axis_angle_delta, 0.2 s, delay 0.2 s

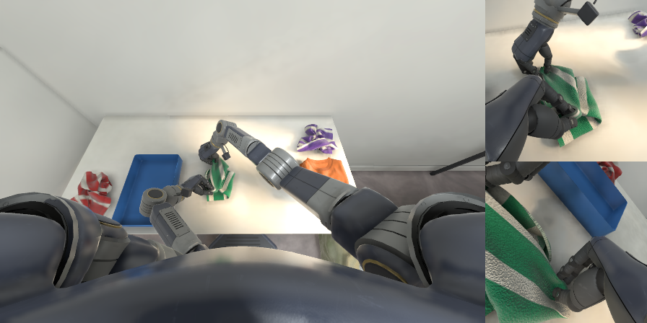R 480 161 17, 2 -5 -100, -25 97 -5, 11, tips 16 23 125, 21 48 125, 4 50 126, -13 47 121, -28 49 109. L 310 138 79, -10 -57 -82, -99 6 8, 0, tips 17 -38 125, 21 -51 126, 9 -53 127, -13 -47 122, -27 -49 110. Base. Head 0 62. Camera 96 1 746, 47 0 -88, 0 -100 0

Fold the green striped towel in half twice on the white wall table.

right position: -0.2 -0.5 1.6; rotation: 0.17 0.37 -0.91 1.6; gripper: 0.0; thumb: 0.4 4.4 -1.8; index: -0.3 -2.0 -1.0; middle: 0.1 -1.1 -0.7; ring: 0.0 0.0 0.0; little: 0.0 0.0 0.0
left position: 0.2 0.2 0.9; rotation: 0.94 -0.16 0.29 0.9; gripper: 0.1; thumb: 0.4 -4.0 -2.2; index: -0.3 2.4 -1.1; middle: -0.4 1.4 -0.8; little: 0.0 0.0 0.0
